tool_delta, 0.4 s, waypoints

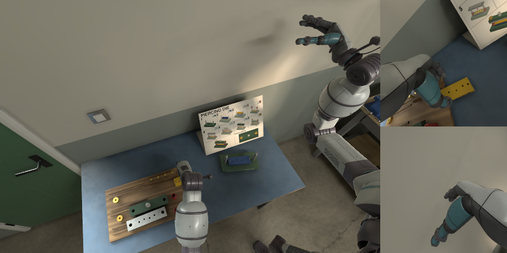R 414 415 701, -91 0 41, 41 -6 91, 119, tips 21 -14 152, 30 130 154, 6 130 155. L -64 1084 380, -10 99 -3, 39 1 -92, 64, tips 21 -15 153, 33 -100 154, 9 -100 154. Base. Camera 1156, -2 83 55, 100 3 0

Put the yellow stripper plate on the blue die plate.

R501499500500500500500t500500500i500500500m500500500 L504502516499500500499t500500500i500500500m501500500 B500500500
